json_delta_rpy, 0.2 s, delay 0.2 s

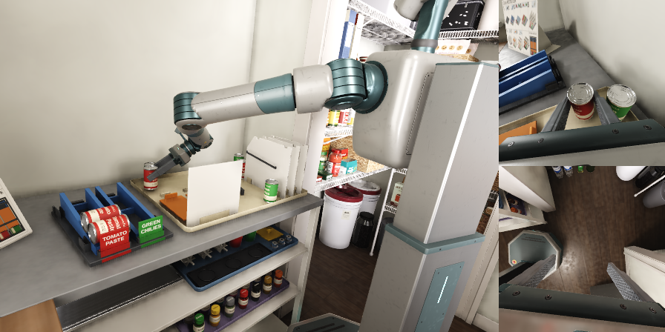R 278 -497 143, 0 0 -100, 0 -100 0, 128. L 593 669 69, -5 82 -57, 100 6 0, 53. Base. Camera -527 752 467, 87 -40 -29, -39 -92 10

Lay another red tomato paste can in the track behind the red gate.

{"left": {"position": {"x": -8.9, "y": 10.9, "z": 35.9}, "rotation": {"roll": -1.2, "pitch": -10.7, "yaw": 8.3}, "grip": 0.34}}
